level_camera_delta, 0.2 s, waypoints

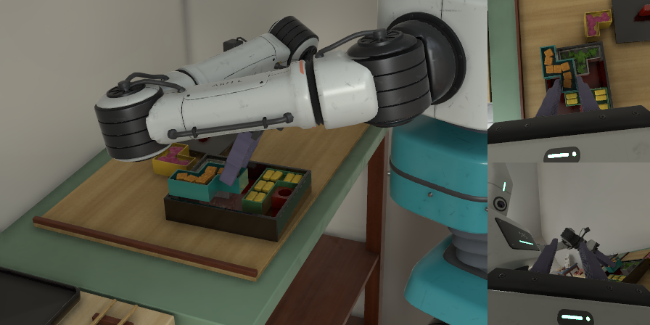R 236 491 1269, -77 -39 -50, -62 63 46, 51. L -51 658 1158, -39 91 17, 40 0 92, 36. Base. Camera 748, -3 49 87, 100 5 0

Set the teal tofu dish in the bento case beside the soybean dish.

R500500500 L500534500500500500464 B500500500
